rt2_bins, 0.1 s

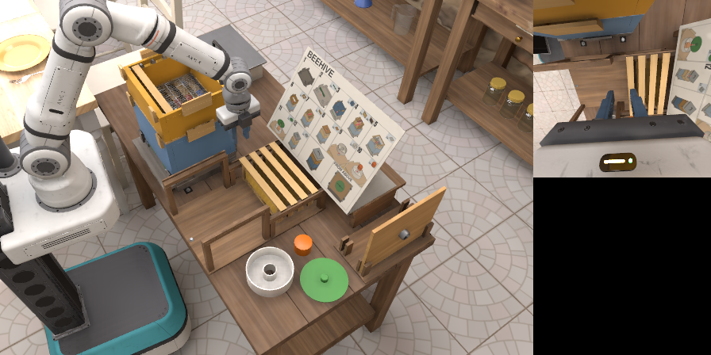R 550 -81 263, 0 0 -100, 99 14 0, 28. Base. Camera 226 -966 1288, 25 56 -79, 91 -42 0

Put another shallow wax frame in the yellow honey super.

0 133 124 110 128 128 128 190 128 128 128
